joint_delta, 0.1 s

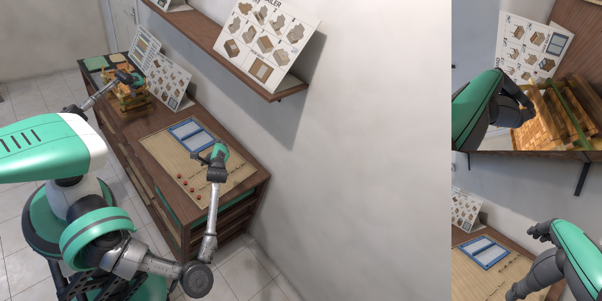R joints 64 51 -45 110 -100 47 -150, 530 -55 393, 10 64 -77, 84 36 41, 96, tips 15 -12 123, 21 106 124, 4 106 125, -13 107 122, -28 104 102. L joints 43 66 -15 64 41 -57 -26, 530 721 260, -1 60 -80, -100 -3 -1, 0, tips 15 -39 125, 17 -50 125, 7 -43 73, -10 -40 65, -21 -39 59. Torso joints 299. Base. Camera 56 -621 1191, 49 49 -72, 79 -61 12

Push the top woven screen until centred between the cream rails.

R500500500500501500500500t500500500i500500500m500500500r500500500l500500500 L471482496481487544513500t500496499i500503499m500499498r500500498l500500499 B500500500
